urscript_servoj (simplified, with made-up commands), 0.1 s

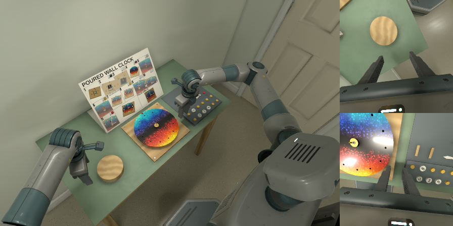R joints 79 50 -78 117 -95 96 67, 537 -255 77, 0 0 -100, -2 -100 0, 34. L joints 106 49 -102 106 -80 87 -61, 586 285 155, 0 0 -100, -90 44 0, 80. Torso joints 648. Base. Camera 198 318 980, 35 -47 -81, -73 -68 8
right: servoj([1.3855, 0.8734, -1.3622, 2.0422, -1.6547, 1.6790, 1.1705])
right: rq_move(187)
left: servoj([1.8492, 0.8638, -1.7848, 1.8531, -1.4002, 1.5169, -1.0566])
left: rq_move(96)
set_torso([0.648])
set_base([0.000, 0.000, 0.0000])

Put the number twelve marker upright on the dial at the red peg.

right: servoj([1.3519, 1.0379, -1.3608, 2.1099, -1.6602, 1.6397, 0.6573])
set_base([0.000, 0.000, -0.0001])
